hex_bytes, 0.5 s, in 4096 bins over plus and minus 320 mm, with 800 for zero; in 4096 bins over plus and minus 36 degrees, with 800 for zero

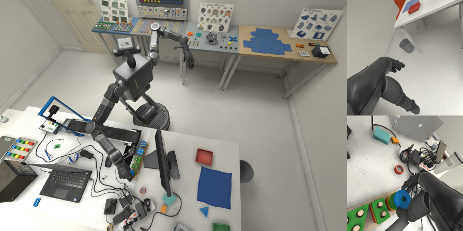R -363 1079 84, 0 100 0, 39 0 -92, 45, tips 14 17 124, 24 76 125, 7 78 125, -10 43 56, -22 42 51. L 104 952 1090, 0 100 0, -46 0 89, 96, tips 15 12 123, 21 -106 124, 4 -106 125, -13 -107 122, -28 -104 102. Base. Camera 1163, -3 88 47, 100 3 0

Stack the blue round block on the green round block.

80980681F7E2802801AF48078017FF802806801800800800800800800800800800800800800800800800000800800800800800800800800800800800800800800800800800800
